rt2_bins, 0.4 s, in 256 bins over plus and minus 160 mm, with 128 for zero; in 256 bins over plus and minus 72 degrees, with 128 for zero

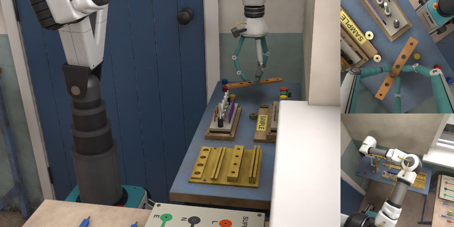R 559 51 75, -1 0 -100, -40 92 1, 25, tips 0 -21 199, 15 10 199, -15 10 198. Base. Camera 668 -1287 569, -25 88 -41, 97 25 -7

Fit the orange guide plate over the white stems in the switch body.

0 114 91 138 127 129 75 239 128 128 128 128 127 129 128 127 129 128 128 128
